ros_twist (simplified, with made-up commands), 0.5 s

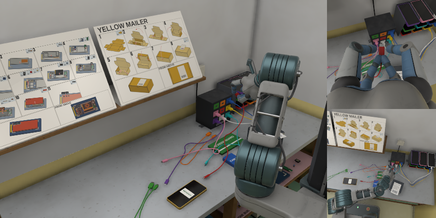R -307 -532 240, -23 -69 -69, -52 68 -51, 20, tips 0 -30 158, 30 0 157, 0 9 156, -8 0 156. Base. Camera 764 232 854, -56 -68 -47, -77 64 -1

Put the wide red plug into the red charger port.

twist: {linear: {x: -0.078, y: -0.067, z: -0.161}, angular: {x: 0.04, y: -0.01, z: 0.44}}
gripper: {position: 0.005}
thumb: {thumb_x: 0.000, thumb_y: 0.000, thumb_z: 0.000}
index: {index_x: 0.000, index_y: 0.000, index_z: 0.000}
middle: {middle_x: 0.000, middle_y: 0.000, middle_z: 0.000}
ring: {ring_x: 0.000, ring_y: 0.000, ring_z: 0.000}
cmd_vel: {linear: {x: 0.000, y: 0.000}, angular: {z: 0.000}}
